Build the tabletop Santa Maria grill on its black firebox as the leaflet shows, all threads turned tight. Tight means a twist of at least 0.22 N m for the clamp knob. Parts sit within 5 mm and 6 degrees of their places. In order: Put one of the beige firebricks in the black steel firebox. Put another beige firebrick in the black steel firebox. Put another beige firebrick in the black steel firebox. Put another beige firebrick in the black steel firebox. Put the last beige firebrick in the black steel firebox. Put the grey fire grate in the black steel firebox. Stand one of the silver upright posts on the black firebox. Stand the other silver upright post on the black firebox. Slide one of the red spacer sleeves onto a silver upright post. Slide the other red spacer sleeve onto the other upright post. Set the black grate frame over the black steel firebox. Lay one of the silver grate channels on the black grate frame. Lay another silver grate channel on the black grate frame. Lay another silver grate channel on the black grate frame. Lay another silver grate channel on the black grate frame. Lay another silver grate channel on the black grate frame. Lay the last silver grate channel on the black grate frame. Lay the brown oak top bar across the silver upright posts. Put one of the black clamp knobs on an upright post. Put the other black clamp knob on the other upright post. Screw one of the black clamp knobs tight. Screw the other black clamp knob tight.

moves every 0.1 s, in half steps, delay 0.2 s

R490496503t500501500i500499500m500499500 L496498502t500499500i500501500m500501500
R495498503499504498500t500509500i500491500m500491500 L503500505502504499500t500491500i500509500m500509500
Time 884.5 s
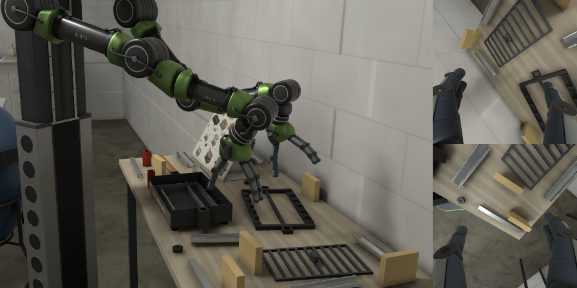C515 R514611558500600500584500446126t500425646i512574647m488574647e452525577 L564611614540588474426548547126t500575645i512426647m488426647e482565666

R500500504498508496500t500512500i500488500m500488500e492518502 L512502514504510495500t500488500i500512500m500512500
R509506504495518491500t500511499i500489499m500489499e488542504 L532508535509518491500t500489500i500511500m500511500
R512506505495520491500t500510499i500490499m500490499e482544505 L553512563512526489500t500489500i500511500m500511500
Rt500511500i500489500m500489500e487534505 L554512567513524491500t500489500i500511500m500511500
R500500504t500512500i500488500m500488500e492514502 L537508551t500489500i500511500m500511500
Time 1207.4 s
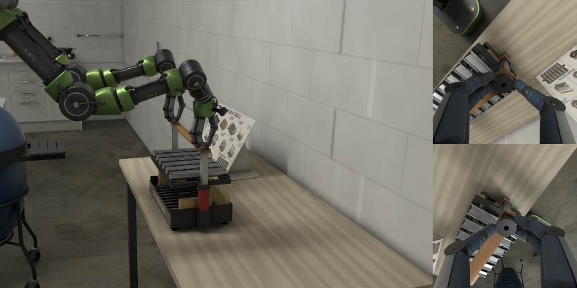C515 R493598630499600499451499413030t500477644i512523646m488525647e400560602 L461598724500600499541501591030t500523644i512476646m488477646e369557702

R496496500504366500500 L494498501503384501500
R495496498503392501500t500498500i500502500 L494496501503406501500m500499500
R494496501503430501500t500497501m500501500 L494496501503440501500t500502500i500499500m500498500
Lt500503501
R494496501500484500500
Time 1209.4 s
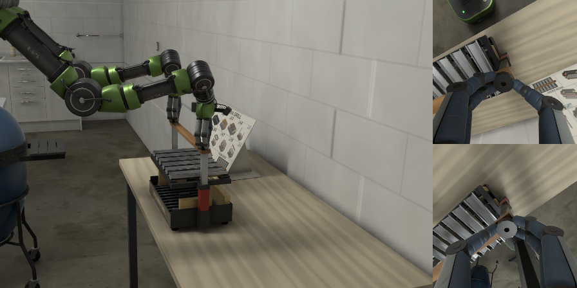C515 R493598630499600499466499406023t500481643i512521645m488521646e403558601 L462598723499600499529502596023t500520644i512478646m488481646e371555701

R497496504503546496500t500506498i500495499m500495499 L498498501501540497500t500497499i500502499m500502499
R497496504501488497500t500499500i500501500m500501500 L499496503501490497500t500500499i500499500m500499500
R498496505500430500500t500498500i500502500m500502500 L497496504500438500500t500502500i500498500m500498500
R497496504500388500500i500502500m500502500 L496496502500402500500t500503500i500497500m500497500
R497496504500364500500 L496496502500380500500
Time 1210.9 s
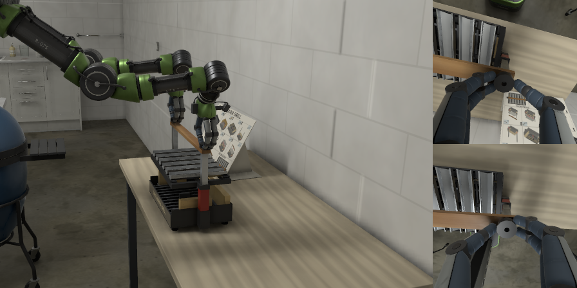C515 R493598630500600500546500411026t500479644i512522646m488523646e414546602 L461598724500600500457500591026t500521645i512477646m488479646e382544702

R496494502502648499500t500517493i500486495m500482494 L496494502500630500500t500488496m500511497
R499494503502652499500t500513496i500489497m500485496 L496496502502634499500i500513496
R498496501503650496500t500511497i500491498m500487497 L498496501501632497500t500487496
R498496501503632496500t500512496m500486496 L498496501501616497500
R496498502503602496500t500510497i500493498m500490497 L498496501501590497500t500490497i500510497m500508498
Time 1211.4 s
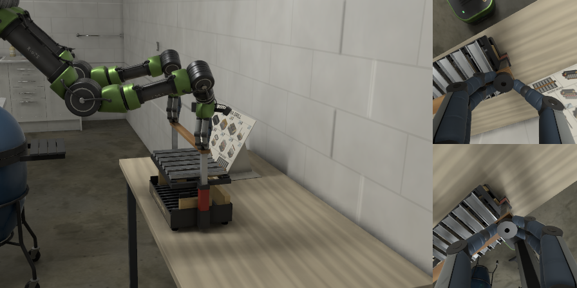C515 R493598630499600499465499406023t500481644i512520646m488522646e403558601 L462599723499600499528502596024t500520644i512478646m488481646e371556701

R496496502501546497500t500504499i500498499m500497499 L498496501501540497500t500496499i500503499m500503499
R497496504500488500500t500499500i500501500m500501500 L499496503501490497500t500501500i500499500m500499500
R497496504500430500500t500498500i500502500m500502500 L497496504499438498500t500502500i500498500m500498500
R497496504500388500500t500497500i500503500m500503500 L496496502500402500500t500503500i500497500m500497500
R496496505500362500500 L496496502500380500500
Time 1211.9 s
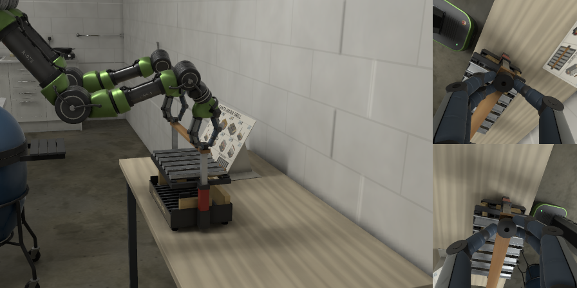C515 R493598630500600500420500440026t500479645i512522646m488523647e396563603 L462598723499600500571500570026t500521645i512477646m488480646e365561702

R495496503502352499500m500501500 L496498502502370499500i500499500m500498500
R496498502502348499500 L496498500502368499500t500502500m500498500
R496498500504350498500 L494498501503370501500m500498500
R496498500504368500500t500498500 L494498501503386501500t500502500m500498500
R494496501503398501500t500502501i500497500m500495500 L494498501503410501500t500497501i500504500m500503500
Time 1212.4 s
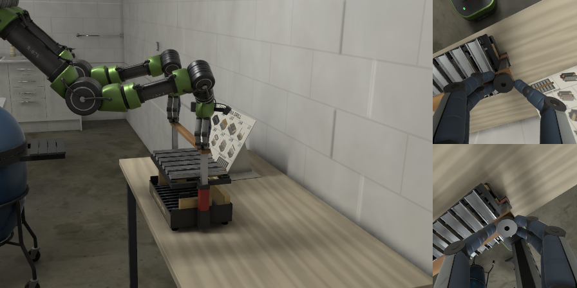C515 R493598630500600499490499400032t500476645i512525646m488526647e406555601 L461598723500600499506501600032t500525645i512475647m488476646e374553701

R494494501503454501500t500507499i500495499m500493498 L495496503503458501500t500497500i500503500m500503500
R495494503500510500500t500501501i500498501m500497500 L495496503500510500500t500486496i500511497m500511497
R496494502500570500500t500506498i500495499m500494498 L495496503498562501500t500497499i500503499m500502499
R497494504500612500500t500513495i500490497m500488496 L496496502497598499500t500489496i500510497m500508498
R496496502500638500500t500516494i500489496m500486496 L496494502500620500500t500481492i500517494m500514495
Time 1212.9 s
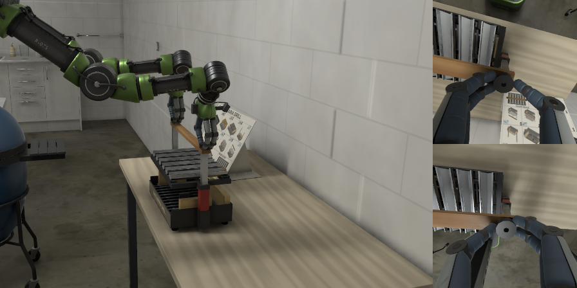C515 R493598630500600500546500411027t500478645i512522646m488523647e414546602 L461599724500600500457500590026t500522645i512478646m488479646e382544702

R499494503502648499500t500512495i500492497m500488496 L499496503502630499500t500479492i500518494m500516495
R499494503502652499500t500512496m500487497 L498496501502634499500t500481492i500518494
R498496501504650498500t500510497i500493498 L498496501501632497500t500483494i500517495m500513496
R498496501503632496500m500488497 L496496502501614497500t500485494i500516495m500512496
R496496502503602496500t500507498i500495499m500491498 L496496502501590497500t500489496i500511496m500509497
